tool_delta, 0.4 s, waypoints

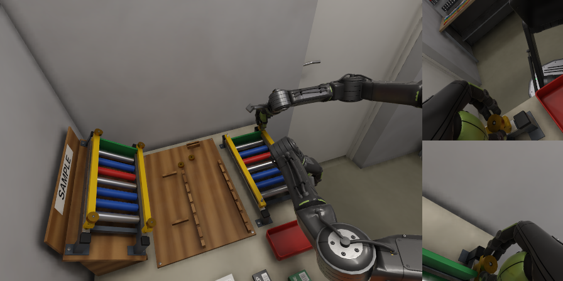R 179 685 790, 0 100 0, -16 0 99, 23, tips 16 28 124, 25 65 126, 6 66 125, -10 43 56, -22 42 51. L 278 688 470, 0 100 -1, -95 0 -31, 22, tips 17 -28 124, 24 -65 125, 5 -65 125, -10 -43 56, -22 -42 51. Base. Camera 782, -5 70 72, 100 6 0

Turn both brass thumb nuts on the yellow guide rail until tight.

R498500501500501402506t499497500i499503500m500503500r500499504l500498503 L499499500500500416502t499501499i499499500m500499500r500500500l501501500 B500500500
